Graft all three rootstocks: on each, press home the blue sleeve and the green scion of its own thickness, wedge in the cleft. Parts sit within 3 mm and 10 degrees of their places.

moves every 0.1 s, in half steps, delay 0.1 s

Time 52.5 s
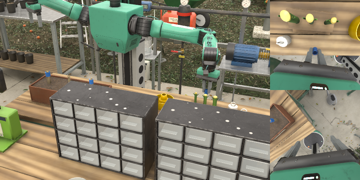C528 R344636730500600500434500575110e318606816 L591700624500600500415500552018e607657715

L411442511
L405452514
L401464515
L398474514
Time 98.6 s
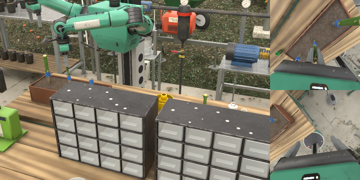C528 R344636731500600500434500575110e318606817 L404669643500600500475500597011e496606659

L504506502
L504510502
L504510502
L504508502
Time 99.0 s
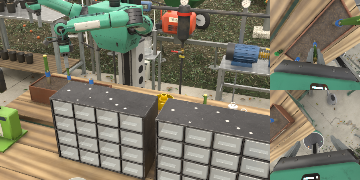C528 R344636731500600500434500575110e318606817 L405671643500600500475500597011e496607659

L504510502
L503514500
L503520500
L503524500
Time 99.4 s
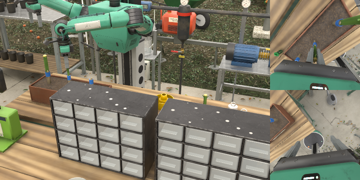C528 R344636731500600500434500575110e318606817 L405671643500600499475500597012e497608659

L503524500
L503518500
L503520500
L504524499
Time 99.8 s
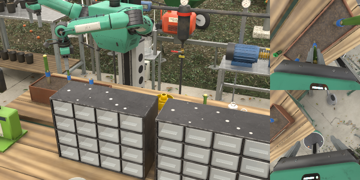C528 R344636731500600500434500575110e318606816 L405674643500600500475500597011e496609658

L503520500
L503518500
L503520500e494506499
L503524500
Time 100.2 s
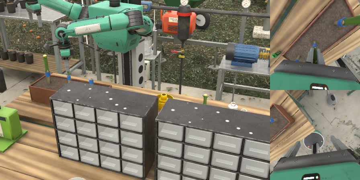C528 R344636731500600500434500575110e318606816 L405677643500600500475500597012e496610658

L503516500
L503520500
L503524500
L503520500
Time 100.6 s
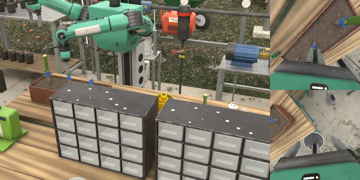C528 R344636731500600500434500575110e318606816 L405679643500600500475500597012e496611658

L503522500
L503526500
L503530500
L503536500
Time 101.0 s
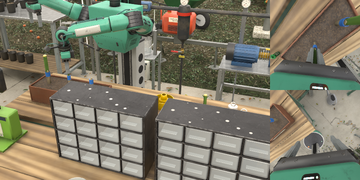C528 R344636731500600500434500575110e318606816 L405679643500600499475501597011e496611657

L503540500
L503544500
L502500499
hold
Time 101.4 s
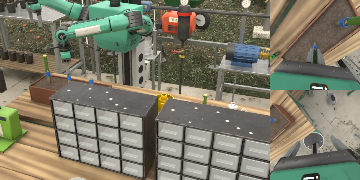C528 R344636731500600500434500575110e318606816 L405679643500600499475501597011e496611657

hold
hold
hold
L502500499498500501500
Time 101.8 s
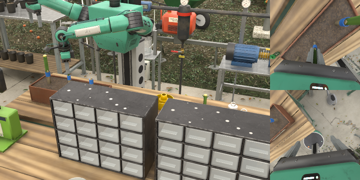C528 R344636731500600500434500575110e318606816 L405679643500600500475500597011e496612657

L503498500498502501500
L503492500
L503490500
hold
